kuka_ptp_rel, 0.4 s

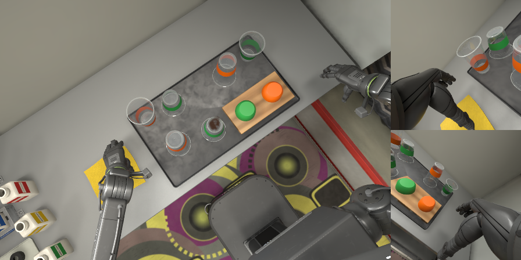R joints 29 129 -35 134 97 -34 30, 374 -389 208, 0 0 -100, 100 0 0, 81, tips 13 -10 103, 18 89 104, 3 90 105, -11 90 102, -24 88 86. L joints 111 59 -116 104 74 -50 43, 573 264 145, 0 0 -100, -99 16 0, 81, tips 13 10 103, 18 -89 104, 3 -90 105, -11 -90 102, -24 -88 86. Torso joints 681. Base. Camera 388 95 1025, 14 -7 -99, -57 -82 -2

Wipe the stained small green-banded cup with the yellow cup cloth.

R: PTP_REL {A1 -0.11, A2 -0.06, A3 0.12, A4 -0.08, A5 0.01, A6 -0.05, A7 0.01}
L: PTP_REL {A1 -5.95, A2 4.92, A3 -4.09, A4 -7.18, A5 5.25, A6 11.66, A7 -16.09}
